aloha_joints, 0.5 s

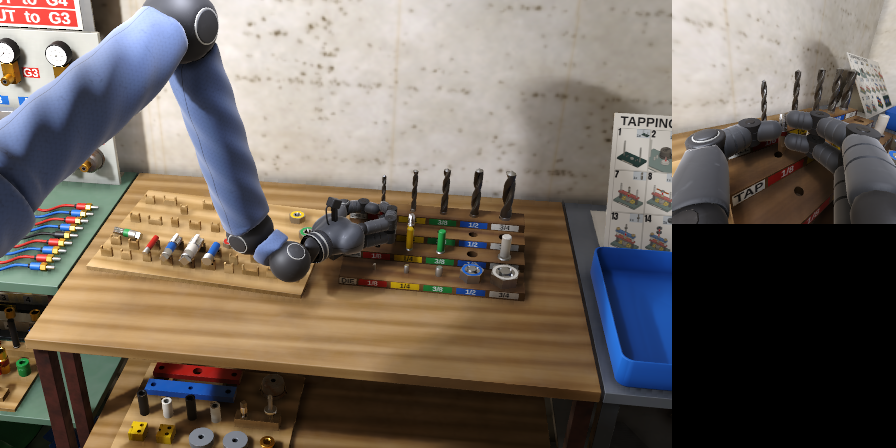R joints -44 119 -48 102 -56 -74 -29, 201 -1147 101, 10 -100 0, -100 -10 0, 3, tips 0 -14 159, 15 11 160, -15 12 160. Torso joints 663. Base. Camera -827 -118 967, 64 -56 -53, -66 -76 1
[-0.777, 2.071, -0.840, 1.782, -0.975, -1.294, -0.507, 0.02, 0.000, -0.014, 0.159, 0.015, 0.011, 0.160, -0.015, 0.012, 0.160, 0.663, 0.000, 0.000, 0.000]

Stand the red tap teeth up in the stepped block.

[-0.793, 2.082, -0.840, 1.784, -0.935, -1.286, -0.509, 0.00, 0.000, -0.006, 0.153, 0.015, 0.005, 0.156, -0.015, 0.006, 0.157, 0.663, 0.000, 0.000, 0.000]
